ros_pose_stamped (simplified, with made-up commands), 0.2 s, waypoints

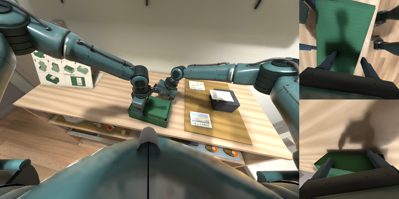R 511 -60 45, 1 40 -91, -30 -87 -39, 105. L 409 27 94, 9 -2 -100, -94 34 -9, 74. Base. Head -1 49. Camera 107 -1 514, 65 -1 -76, -1 -100 0
right_pose: {position: {x: 0.5108, y: -0.0598, z: 0.0451}, orientation: {x: -0.967, y: 0.148, z: 0.025, w: 0.205}}
right_gripper: {position: 0.1046}
left_pose: {position: {x: 0.4091, y: 0.0269, z: 0.0944}, orientation: {x: -0.574, y: 0.818, z: -0.033, w: 0.030}}
left_gripper: {position: 0.0742}
base: {forward: 0.0000, left: 0.0000, turn_left: 0.000}
head: {pan: -0.009, tilt: 0.864}

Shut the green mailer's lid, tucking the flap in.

right_pose: {position: {x: 0.5120, y: -0.0595, z: 0.0454}, orientation: {x: -0.967, y: 0.148, z: 0.025, w: 0.205}}
left_pose: {position: {x: 0.4050, y: 0.0282, z: 0.0791}, orientation: {x: -0.575, y: 0.818, z: 0.021, w: -0.007}}
left_gripper: {position: 0.0773}
base: {forward: 0.0000, left: -0.0001, turn_left: 0.000}
